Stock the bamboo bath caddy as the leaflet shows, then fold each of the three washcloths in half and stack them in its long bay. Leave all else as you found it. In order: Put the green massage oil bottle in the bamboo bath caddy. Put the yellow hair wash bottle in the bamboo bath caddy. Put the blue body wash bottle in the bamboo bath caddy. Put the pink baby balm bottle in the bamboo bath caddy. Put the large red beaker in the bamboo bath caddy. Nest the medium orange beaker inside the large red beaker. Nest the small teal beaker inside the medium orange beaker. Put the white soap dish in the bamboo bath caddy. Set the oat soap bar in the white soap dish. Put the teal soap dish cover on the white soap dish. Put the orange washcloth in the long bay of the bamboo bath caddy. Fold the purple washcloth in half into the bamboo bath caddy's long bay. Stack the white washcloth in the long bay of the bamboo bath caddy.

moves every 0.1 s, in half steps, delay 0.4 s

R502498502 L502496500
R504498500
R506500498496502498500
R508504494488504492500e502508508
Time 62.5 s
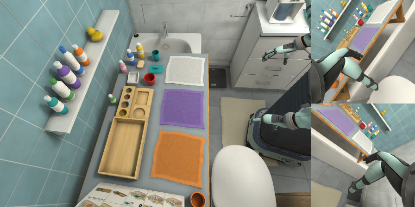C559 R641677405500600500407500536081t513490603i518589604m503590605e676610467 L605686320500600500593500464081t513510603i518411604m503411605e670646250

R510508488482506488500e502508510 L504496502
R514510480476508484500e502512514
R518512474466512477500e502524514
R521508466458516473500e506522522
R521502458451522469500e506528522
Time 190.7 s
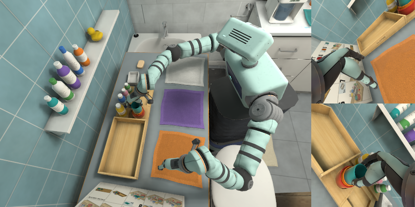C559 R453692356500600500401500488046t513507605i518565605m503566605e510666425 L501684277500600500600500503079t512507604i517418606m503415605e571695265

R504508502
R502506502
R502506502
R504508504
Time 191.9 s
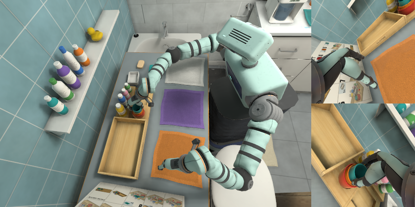C559 R453699356500600500401500488046t513507605i518565605m503566605e509670425 L501684277500600500600500503079t512507604i517418606m503415605e571695265

hold
hold
Rt501507500i500495500m500498500
Rt500501500i500500501m500500501
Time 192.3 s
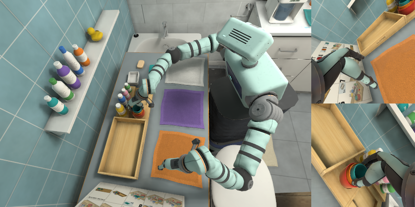C559 R453700356500600501401500488046t513507605i518565605m503566605e509671426 L501684277500600500600500503079t512507604i517418606m503415605e571695265

Rt500499500i500501500m500501500
Rt500498500i500502500m500502500
Rt500498500i500502499m500503500
Rt500498500i500503500m500504500
Rt500492500i500511500m500513500
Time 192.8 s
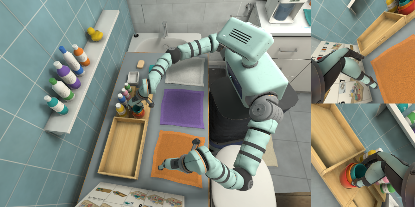C559 R453700356499600500401499488048t513506605i518566606m503567605e509671426 L501684277500600500600500503079t512507604i517418606m503415605e571695265

Rt500490500i500513500m500518500
Rt500493500i500511500m500518500
Rt500499500m500507500
Rm500499500
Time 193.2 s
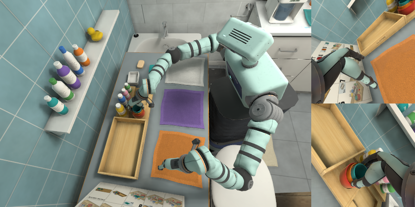C559 R453701356499600501401499488053t513504605i518569605m503569605e509671426 L501684277500600500600500503079t512507604i517418606m503415605e571695265

Rm500495500
hold
hold
hold
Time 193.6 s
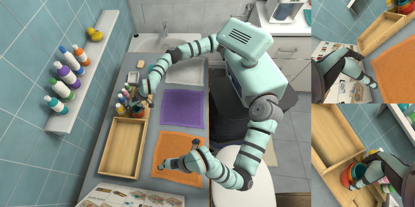C559 R453701356500600501401500488076t513496605i518581605m503587605e509671426 L500684277500600500600500503079t512507604i517418606m503415605e571695265

hold
R504486504t499494499i500505500m500506501
R506472504t499492498i500506499m500508500
R508454506i500506499
R508442510
R508442522
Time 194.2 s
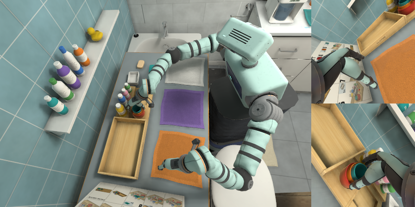C559 R453701356500600500401500488072t513497605i518582605m503582605e509671426 L501684277500600500600500503079t512507604i517418606m503415605e571695265

R507454536498502500500
R507472554498504500500
R507486568500506500500
R507494574500506498500
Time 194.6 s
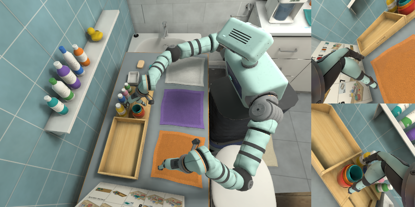C559 R454692357500600500401500488081t512490603i518587605m503589605e509667426 L501684277500600500600500503079t512507604i517418606m503415605e571695265

R505496576500506498500
R505498576502506500500
R507498576502508500500
R507498576500508498500
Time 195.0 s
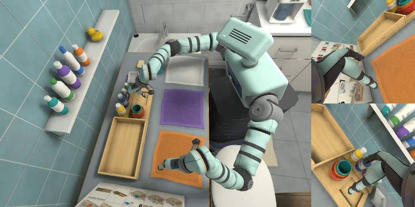C559 R455686368499600500400499491081t512489603i518589604m503590605e507665436 L500684277500600500600500503079t512507604i517418606m503415605e571695265

R505498576500506498500
R505498576500506498500
R503498576500508500500
R499500572500506500500
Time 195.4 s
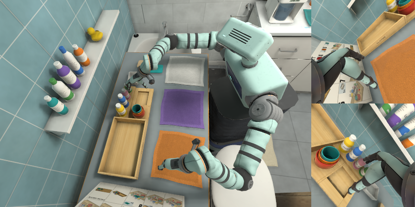C559 R456686384499600500400499496081t512489603i518589604m503590605e507666451 L501684277500600500600500503079t512507604i517418606m503415605e571695265

R491506566502506500500
R479516558
R467524551
R459528547
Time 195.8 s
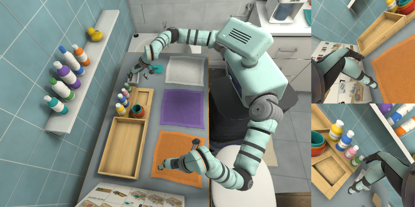C559 R457686400499600499400499501081t512489603i518589604m503590605e510667465 L501684277500600500600500503079t512507604i517418606m503415605e571695265

R455532543
R453534539
R457538537500500500500
R470544525
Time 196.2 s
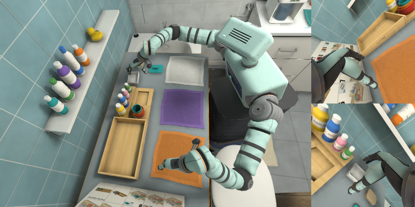C559 R452690413499600500400499504081t512489603i518589604m503590605e513670474 L501684277500600500600500503079t512507604i517418606m503415605e571695265

R486548514
R496540506
R502526502
R502512500
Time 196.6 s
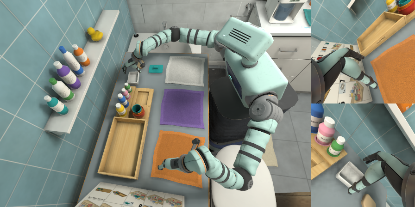C559 R442698422500600500400500504081t512489603i518589604m503590605e514675475 L500684277500600500600500503079t512507604i517418606m503415605e571695265

hold
hold
hold
hold
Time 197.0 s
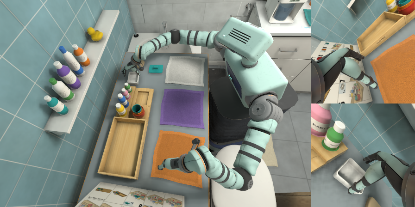C559 R439707424500600500400500504081t512489603i518589604m503590605e514680476 L500684277500600500600500503079t512507604i517418606m503415605e571695265

hold
hold
R502496500
R502496498
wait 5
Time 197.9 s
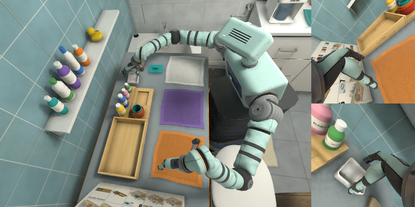C559 R439708424500600500400500504081t512489603i518589604m503590605e514680476 L500684277500600500600500503079t512507604i517418606m503415605e571695265

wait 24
R504502502
R504508502
R502518502
R502524502
R502520502
R502512502
hold
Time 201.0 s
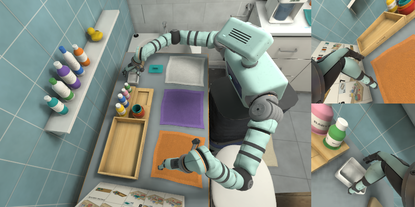C559 R439709424500600500400500504081t512489603i518589604m503590605e514681476 L501684277500600500600500503079t512507604i517418606m503415605e571695265

hold
hold
Rt500504501i500499500m500498500
Rt500510501i500495501m500494500
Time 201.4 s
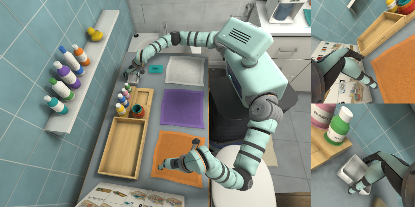C559 R439714424500600500400500504081t512489603i518589604m503590605e515683476 L500684277500600500600500503079t512507604i517418606m503415605e571695265

Ri500495501
Rt500507501i500497500m500494500
Rt500501500i500502499m500494500
R502498500i500506498m500494500
Rm500495500
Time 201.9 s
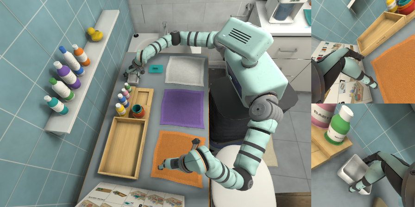C559 R439714424500600500400500504077t512495604i518584606m503586605e515683476 L500684277500600500600500503079t512507604i517418606m503415605e571695265

Rm500495500
Rm500495500
Rt500507501i500501500m500499500
Rt500513501i500498500m500498500
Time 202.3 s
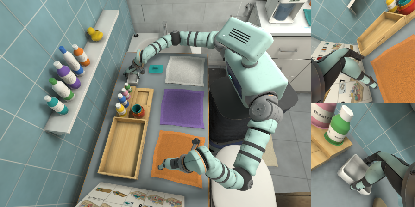C559 R439714424500600500400500504071t512497604i518582606m503580605e515683476 L500684277500600500600500503079t512507604i517418606m503415605e571695265

Rt501518501i500494501m500496500
Rt500515501
Ri500495501m501490500
Rt500513500
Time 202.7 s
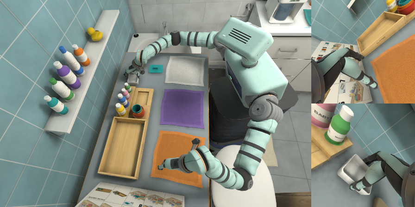C559 R439714424500600500400500504071t513497604i518583606m503577605e515683476 L500684277500600500600500503079t512507604i517418606m503415605e571695265

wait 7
R504488500
R504476500
R506460500
R512450500
R526456496500502500500
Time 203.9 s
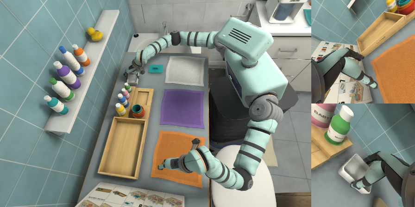C559 R439714424500600500400500504066t513501605i518581607m504579605e515683476 L500684277500600500600500503079t512507604i517418606m503415605e571695265

R540470493500506500500t499514500
R550484491500508500500
R558492489498508500500
R562494487500508498500
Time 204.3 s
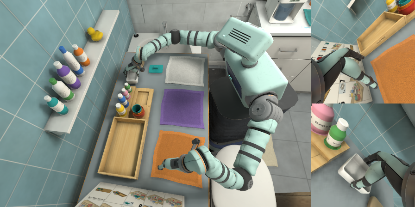C559 R440707424500600500400500504066t513501605i518580607m504579605e515680476 L500684277500600500600500503079t512507604i517418606m503415605e571695265

R558496483500508498500
R546496475500506500500
R533496467500504500500
R517498454
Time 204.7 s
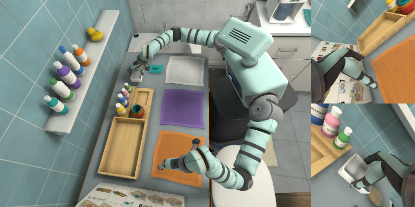C559 R451703421499600500400499509066t513501605i518580607m504579605e516677480 L500684277500600500600500503079t512507604i517418606m503415605e571695265

R505498446500502498500
R497496440
R495498440
R495498440
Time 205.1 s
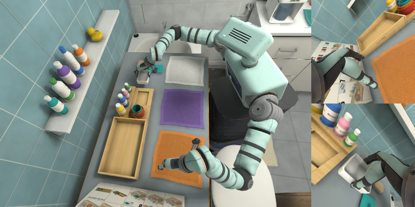C559 R460703416499600500401499514066t513501605i518580607m504579605e516675479 L501684277500600500600500503079t512507604i517418606m503415605e571695265

R493498440
R493496438
R495498440
R495506450
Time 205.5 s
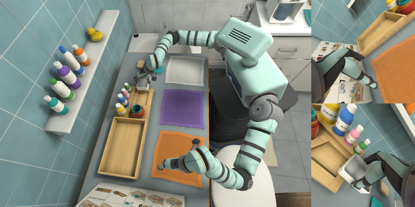C559 R460703403500600500401500515066t513501605i518580607m504579605e511675468 L500684277500600500600500503079t512507604i517418606m503415605e571695265

R495514462
R496518478
R500516492
R502508500
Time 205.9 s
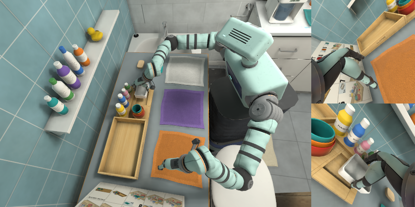C559 R458703389500600501401500515066t513501605i518580607m504579605e508675454 L500684277500600500600500503079t512507604i517418606m503415605e571695265

hold
hold
hold
hold
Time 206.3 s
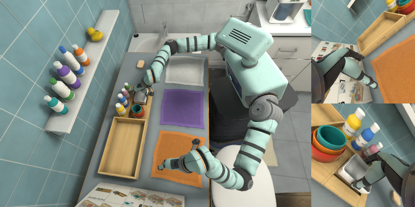C559 R457708383500600500401500515066t513501605i518580607m504579605e507677449 L500684277500600500600500503079t512507604i517418606m503415605e571695265

hold
R502496502500498500500
R504498502
R504498502498496500500
R504498502
R504500504500496500500
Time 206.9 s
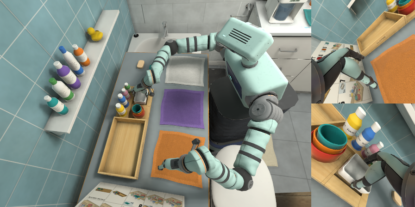C559 R456708383500600500401500514066t513501605i518580607m504579605e507677449 L501684277500600500600500503079t512507604i517418606m503415605e571695265

R504502504
R502504502
R502504502
R502506504
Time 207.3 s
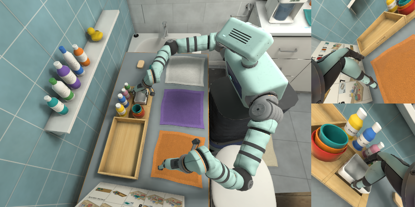C559 R457708383500600500401500512066t513501605i518580607m504579605e507678449 L501684277500600500600500503079t512507604i517418606m503415605e571695265

R502506502
R502504502
R502504502
R502504502
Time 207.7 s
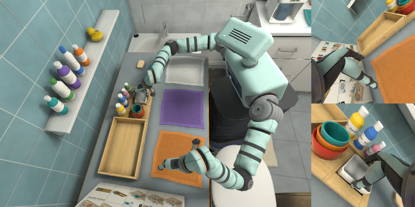C559 R457709383500600500401500511066t513501605i518580607m504579605e508679450 L501684277500600500600500503079t512507604i517418606m503415605e571695265

R502502502
R502500502
hold
hold
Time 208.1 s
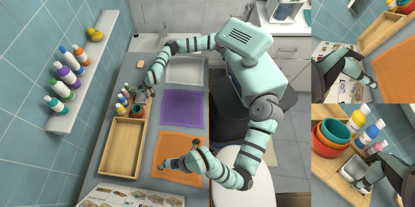C559 R457712383500600500401500511066t513501605i518580607m504579605e508680450 L501684277500600500600500503079t512507604i517418606m503415605e571695265

Rt499510501i500497501m500493500
Rt500503500i500499500m500498500
Rt500499500i500501500m500501500
Rt500499500
Rt500499500i500501500m500502500
Rt500498500i500502499m500503500
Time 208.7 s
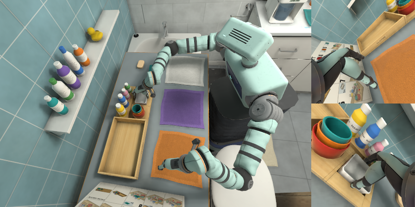C559 R457712383500600500401500511066t513501605i518581607m504579605e508680450 L501684277500600500600500503079t512507604i517418606m503415605e571695265

Rt500498500i500502499m500503500
Ri500502499
Ri500503499
hold
Ri500504499
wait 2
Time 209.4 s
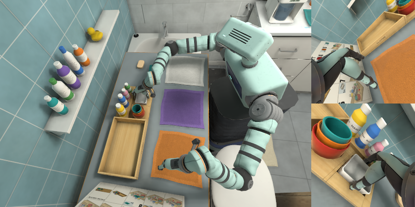C559 R457712383500600500401500511073t513497604i518582606m503582605e508680450 L501684277500600500600500503079t512507604i517418606m503415605e571695265

Rt500498500i500501500m500502500
hold
R502498504t500498500i500499500
Ri500498500
Ri500499500
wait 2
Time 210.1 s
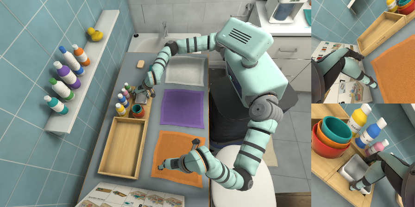C559 R457712383500600500401500511077t513495604i518586605m503584605e508680450 L501684277500600500600500503079t512507604i517418606m503415605e571695265

R504484502
R504470504
R506454506
R508444514
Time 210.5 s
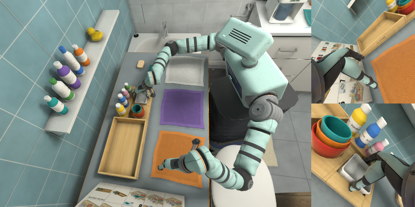C559 R457712383500600500401500511078t513494604i518585605m503585605e508680450 L501684277500600500600500503079t512507604i517418606m503415605e571695265

R509456536
R511472556
R513486570
R515492578
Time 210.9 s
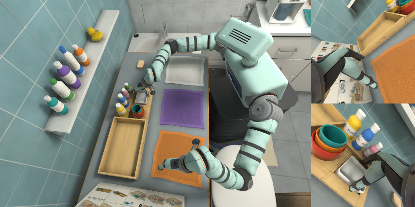C559 R457705384500600500401500511078t513494604i518585605m503585605e507677450 L501684277500600500600500503079t512507604i517418606m503415605e571695265

R515494580
R513494578
R509494578
R505496578
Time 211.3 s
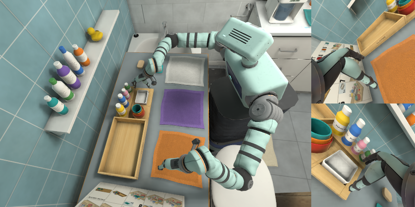C559 R460700396500600500401500511078t513494604i518585605m503585605e509674461 L500684277500600500600500503079t512507604i517418606m503415605e571695265

R497500576500502500500
R487502576500506500500
R481504576500506500500e523512536
R479506576502506500500
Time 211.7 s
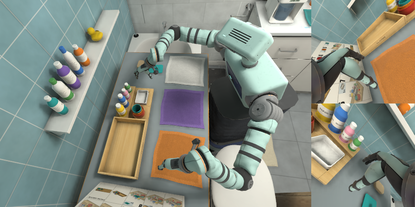C559 R462700411500600500401500511078t513494604i518585605m503585605e514673477 L501684277500600500600500503079t512507604i517418606m503415605e571695265

R479506576502506500500
R479504574500506500500
R479504574500506500500
R477506574500506500500
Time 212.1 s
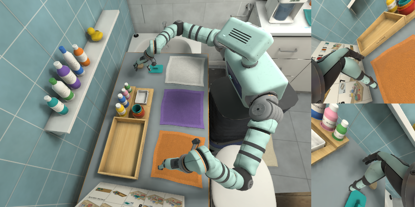C559 R459701430500600499401500514078t513494604i518585605m503585605e521674488 L501684277500600500600500503079t512507604i517418606m503415605e571695265

R479514568
R485524554500504500500
R491540532
R498552514
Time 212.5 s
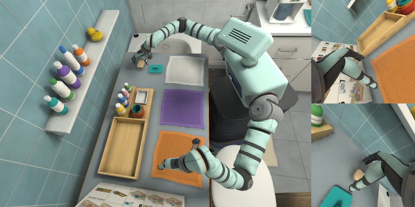C559 R454703444500600500402500518078t513494604i518585605m503585605e527674495 L501684277500600500600500503079t512507604i517418606m503415605e571695265

R500544504
R502528500
R504512500
hold
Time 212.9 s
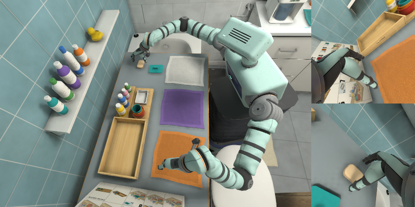C559 R450710456500600500402500521078t513494604i518585605m503585605e531676499 L501684277500600500600500503079t512507604i517418606m503415605e571695265

R502498500
hold
hold
hold
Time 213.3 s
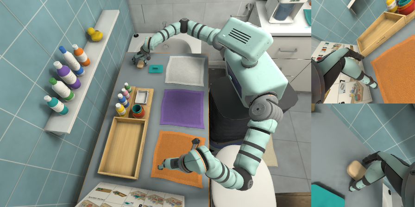C559 R450716457500600500402500521078t513494604i518585605m503585605e531679500 L500684277500600500600500503079t512507604i517418606m503415605e571695265

hold
hold
R502496500
R502496498
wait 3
Rt500505500i500495500m500495500
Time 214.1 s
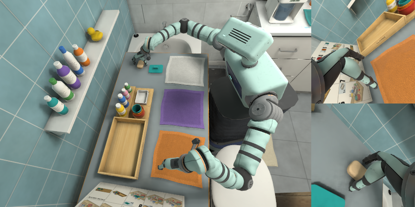C559 R450716457500600500402500521078t513494604i518585605m503585605e531679500 L500684277500600500600500503079t512507604i517418606m503415605e571695265

hold
Rt500505500m500495500
Rt500504500i500496500m500495500
Rt500505500i500496500m500495500
Rt500505500i500496500m500495500
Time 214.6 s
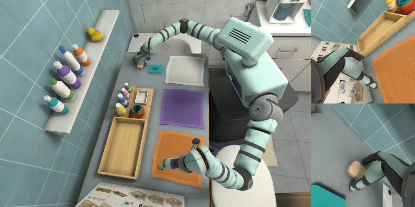C559 R450716456500600500402500521073t513496605i518582606m503583605e531679500 L500684277500600500600500503079t512507604i517418606m503415605e571695265

Rt500505500i500496500m500495500
Rt500504500i500496500m500495500
Rt500504500i500496500m500495500
Rt500504500i500496500m500495500
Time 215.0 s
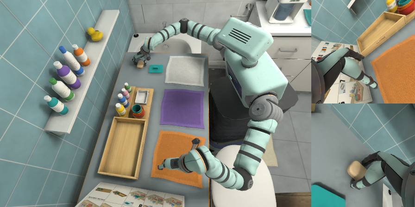C559 R450716456500600500402500521062t513502605i517577605m503576605e531679500 L500684277500600500600500503079t512507604i517418606m503415605e571695265

Rt500504500i500496500m500495500
Rt500504500i500496500m500495500
Rt500504500i500495500m500495500
Rt500504500i500495500m500495500
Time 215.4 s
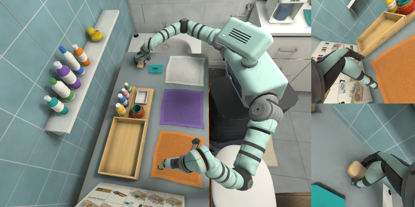C559 R450716456500600500402500521052t513507605i517572605m504571605e531679500 L500684277500600500600500503079t512507604i517418606m503415605e571695265

Rt500499500i500495500m500500499
Rt500501500i500499500m500499500
Rt500506500i500498500m500498500
Rt500511499i500496499m500496499
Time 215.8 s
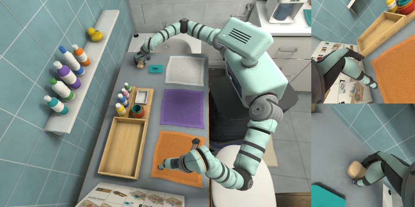C559 R450716456500600500402500521044t513510605i517567605m503566606e531679500 L500684277500600500600500503079t512507604i517418606m503415605e571695265

Rt501513499i500494499m500496499
hold
Ri500493499m500495499
hold
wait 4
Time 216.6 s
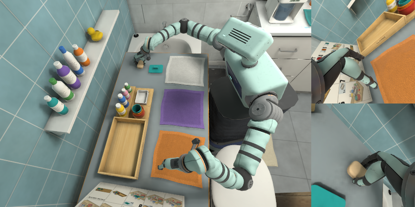C559 R450716456500600500402500521042t513511605i518565605m503565605e531679500 L500684277500600500600500503079t512507604i517418606m503415605e571695265

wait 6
R502488500
R504476498
R504458496
R504446492
R508448482
R513458468
R515474454500498500500
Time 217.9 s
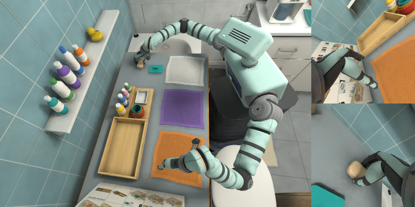C559 R450714456500600500402500521042t513511605i518565605m503565605e531678500 L500684277500600500600500503079t512507604i517418606m503415605e571695265

R517486444500496500500
R519490440t500512498m500495499
R521492438500498500500
R521492438500496500500
